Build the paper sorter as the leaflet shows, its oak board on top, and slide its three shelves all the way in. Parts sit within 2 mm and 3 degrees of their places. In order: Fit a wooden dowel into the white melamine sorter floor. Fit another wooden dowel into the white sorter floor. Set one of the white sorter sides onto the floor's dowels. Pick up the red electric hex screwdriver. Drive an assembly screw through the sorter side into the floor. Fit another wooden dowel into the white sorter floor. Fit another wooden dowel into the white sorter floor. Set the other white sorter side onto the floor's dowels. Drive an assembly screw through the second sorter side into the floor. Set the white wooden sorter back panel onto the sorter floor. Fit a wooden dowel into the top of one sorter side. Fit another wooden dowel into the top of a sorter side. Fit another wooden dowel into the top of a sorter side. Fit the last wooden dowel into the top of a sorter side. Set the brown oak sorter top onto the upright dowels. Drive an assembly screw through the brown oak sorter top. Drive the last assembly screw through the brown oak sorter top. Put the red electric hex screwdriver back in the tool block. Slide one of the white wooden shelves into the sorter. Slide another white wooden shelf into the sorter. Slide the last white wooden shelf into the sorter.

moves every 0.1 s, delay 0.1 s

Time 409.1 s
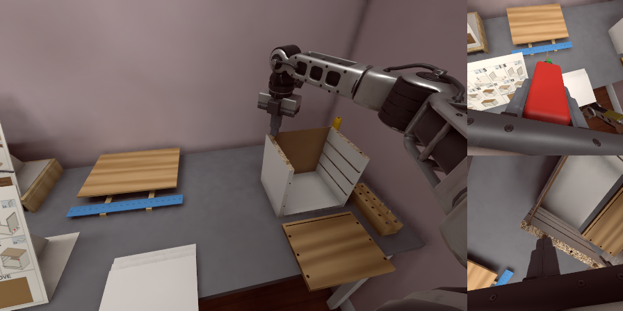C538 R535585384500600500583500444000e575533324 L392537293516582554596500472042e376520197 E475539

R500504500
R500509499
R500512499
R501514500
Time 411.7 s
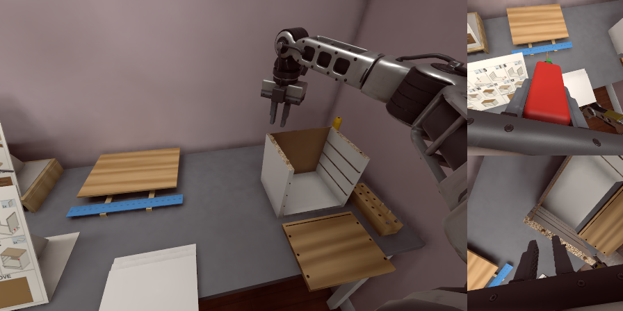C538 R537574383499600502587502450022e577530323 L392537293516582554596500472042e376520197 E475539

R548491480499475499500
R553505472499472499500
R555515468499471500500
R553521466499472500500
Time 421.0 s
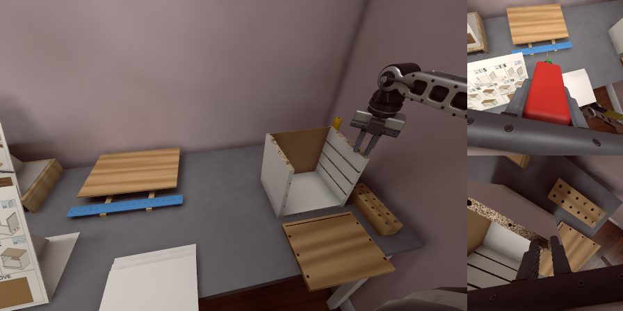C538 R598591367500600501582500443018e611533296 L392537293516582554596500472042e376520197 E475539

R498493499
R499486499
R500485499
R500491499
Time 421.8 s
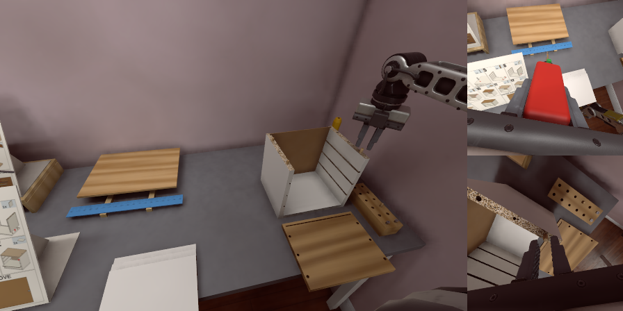C538 R598586367500600501583500444015e612532295 L392537293516582554596500472042e376520197 E475539

hold
R500503500
R500505500
R500508500
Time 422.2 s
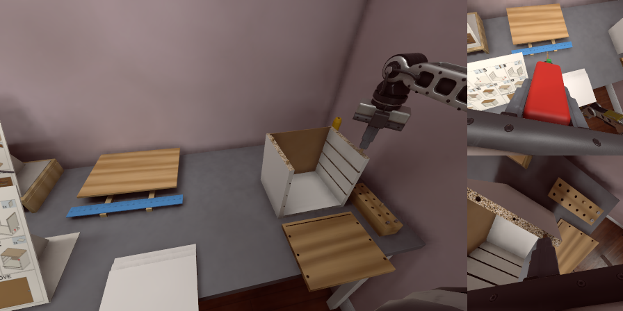C538 R598586367499600501582501443000e612532295 L392537293516582554596500472042e376520197 E475539

R500510500
R500515500
R500521500
R500523500
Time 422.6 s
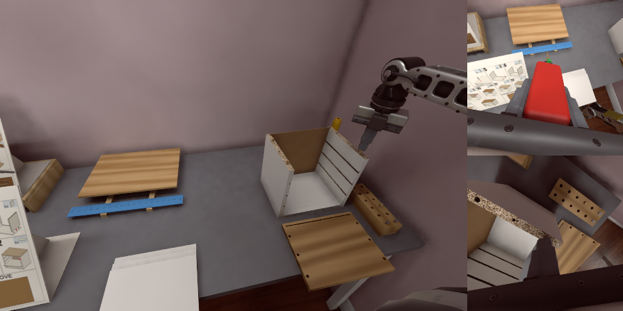C538 R598588368499600502582502443000e612533296 L392537293516582555596500472042e376520198 E475539

R501522500
R501521500
R501522500498500500500
hold
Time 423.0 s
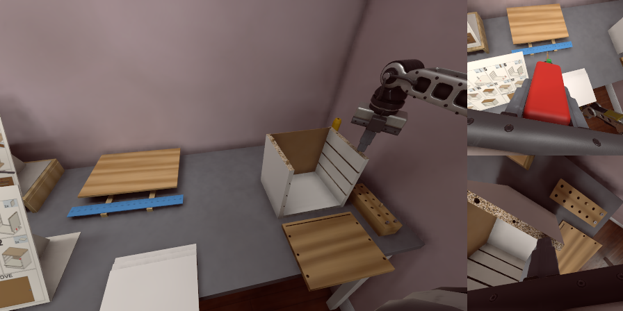C538 R598589368499600503582502443000e612533296 L392537293516582555596500472042e377520198 E475539

R501521498
R501521499
R501522497
R502522497
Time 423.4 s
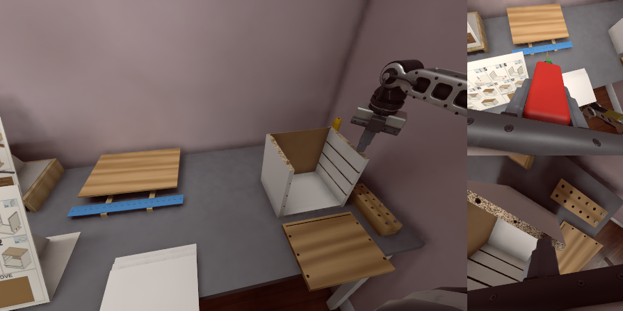C538 R598589368499600503582503443000e612533296 L392537293516582555596500472042e377520198 E475539

hold
hold
R502507500499500500522
R502508499498500500500
R503496498
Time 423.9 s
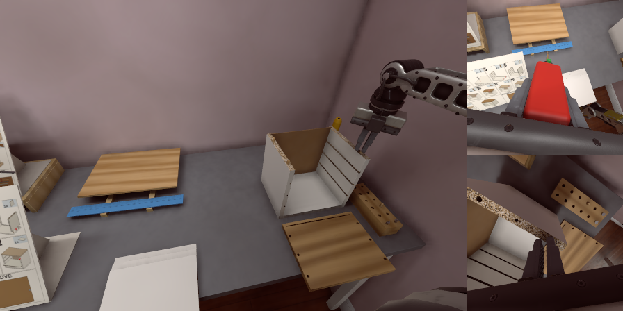C538 R597589368499600504582503443020e612533295 L392537293516582554596500472042e376520197 E475539

R504482497499500499500
R501466501502499500500
R501461500502497501500
R508466495501493500500
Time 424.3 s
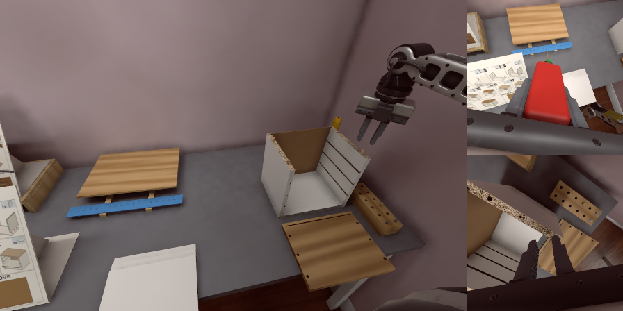C538 R598579367499600504583503444022e612532295 L392537293516582554596500472042e376520197 E475539

R518477490500490500500
R527503485499486500500
R533530482499483499500
R533546482499482499500
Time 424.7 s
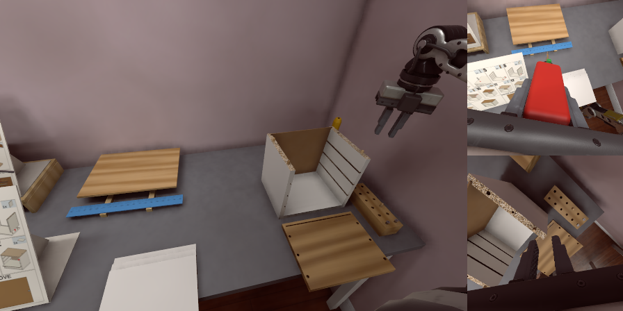C538 R606575362499600503591503459022e615531291 L392537293516582554596500472042e376520197 E475539

R529551484499482499500
R525554486499481499500
R522555488500481500500
R519556489500482500500
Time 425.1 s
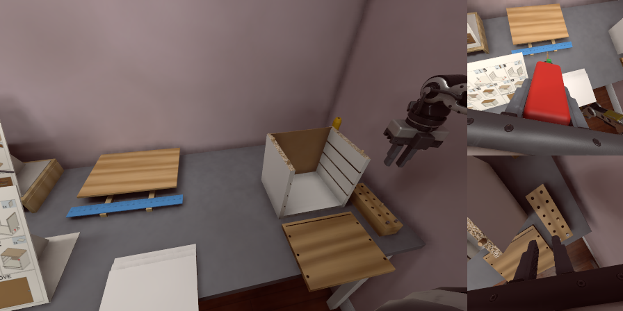C538 R618597355499600501599501486022e618532283 L392537293516582554596500472042e376520197 E475539

R516556491500483499500
R511551494500484499500
R507543496500486500500
R504530498500490500500
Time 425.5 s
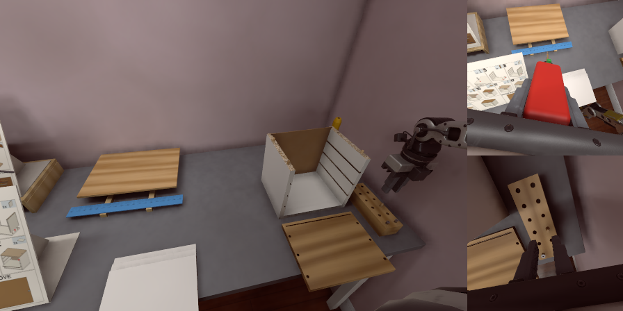C538 R624620352499600501599500511022e617534286 L392537293516582554596500472042e376520197 E475539

R502519499500494500500
R500509499
hold
hold
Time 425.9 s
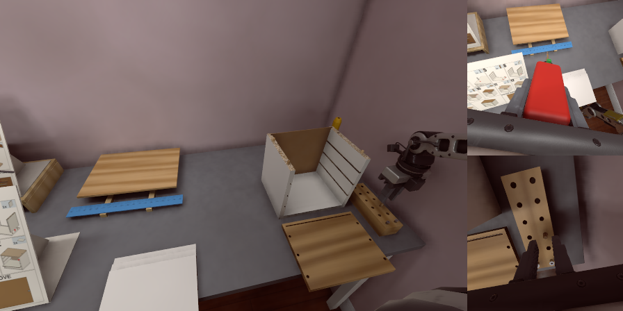C538 R625627351499600501598501519022e615536289 L392537293516582554596500472042e376520197 E475539

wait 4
R499500501
hold
hold
hold
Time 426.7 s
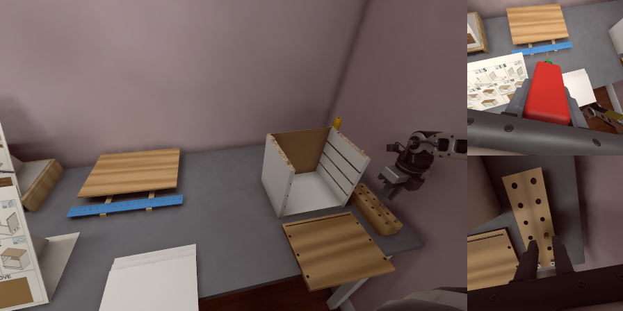C538 R624627352499600501598501518022e615536290 L392537293516582554596500472042e376520197 E475539

R501505499
R501511499
R501515499
R501517499
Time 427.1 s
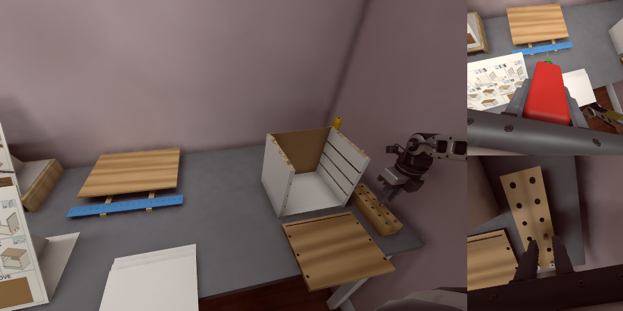C538 R625629351499600501598501518022e615537290 L392537293516582554596500472042e376520197 E475539

R501515499
R500511500
hold
R500502500
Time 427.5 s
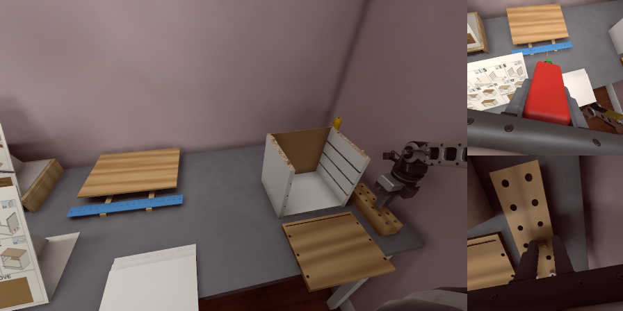C538 R625635351499600501598501518022e613539293 L392537293516582554596500472042e376520197 E475539

hold
hold
R500500500500500500478
hold
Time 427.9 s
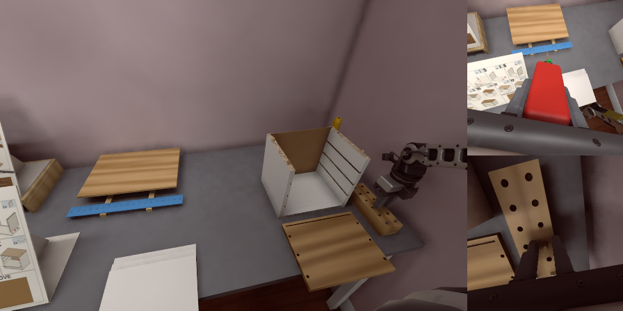C538 R625636351499600501598501518021e613539293 L392537293516582554596500472042e376520197 E475539

hold
hold
R500499500
R500495500
R500490500
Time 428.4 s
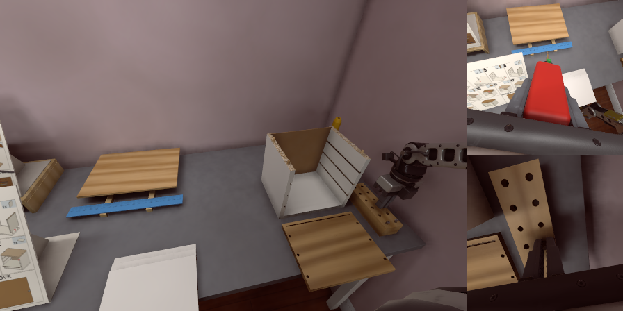C538 R625636351499600501598501519006e613539293 L392537293516582554596500472042e376520197 E475539

R500483500
R500476500
R500468500
R500462500
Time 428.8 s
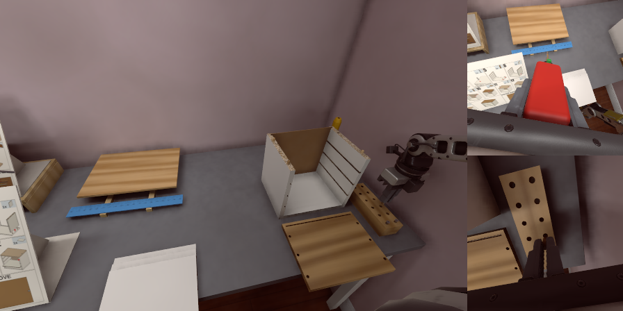C538 R625627351499600501598501518006e615536290 L392537293516582554596500472042e376520197 E475539

R500453500
R500445500
R500441500
R500439500
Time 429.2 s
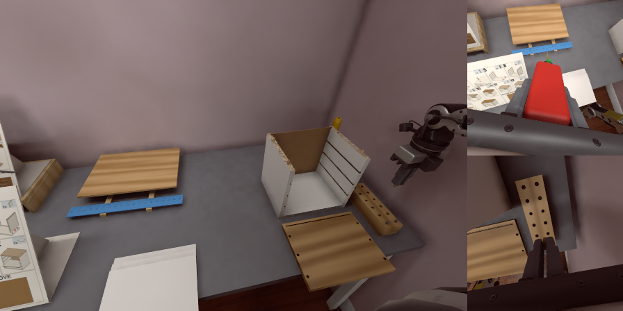C538 R625605351499600501598500518006e619532282 L392537293516582554596500472042e376520197 E475539

R499439500
R499440500
R500446500
R500454500
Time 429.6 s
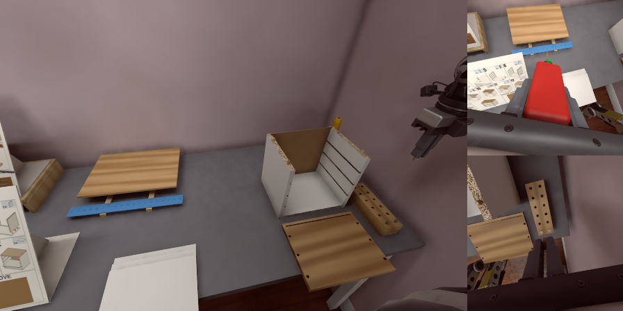C538 R625579351499600501598500518006e620529279 L392537293516582554596500472042e376520197 E475539

R500468500
R500482500
R499492500
hold
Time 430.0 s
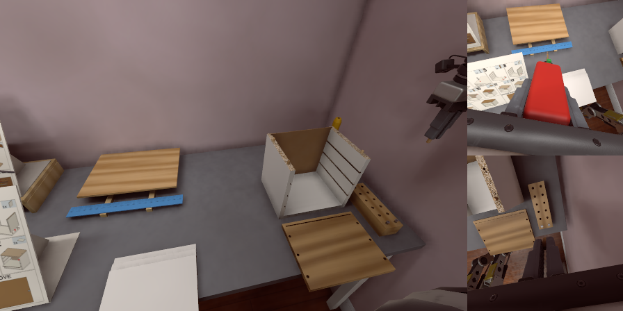C538 R625567351499600501598501518006e619529281 L392537293516582554596500472042e376520197 E475539

hold
hold
B500500505
B500500519
R500500501 L500499499 B500500536
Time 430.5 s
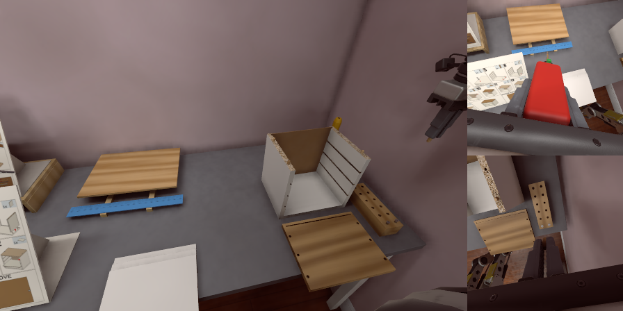C538 R624567351499600501598501518006e619529281 L392537293516582554596500472042e376520197 E475539

R499500501 B500500547
L499499499 B500500546
B500500534
B500500516
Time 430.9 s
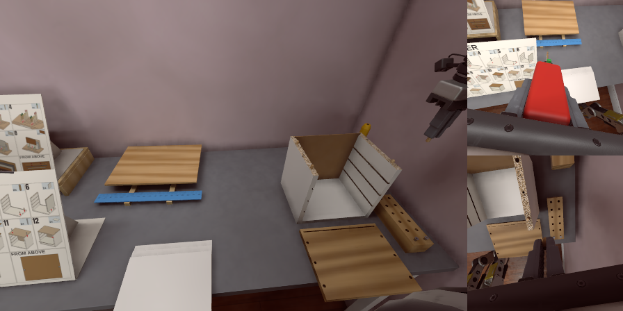C538 R624567352499600500598501518006e619529281 L392537293516582554596500472042e376520197 E475539

R502500499500500500500 L502499501
hold
hold
R499500500
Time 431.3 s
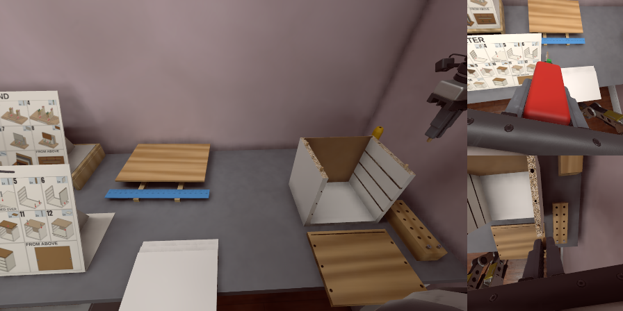C538 R625567351499600500598501518006e619529281 L392537293516582554596500472042e376520197 E475539

hold
hold
hold
R499501505500501500500
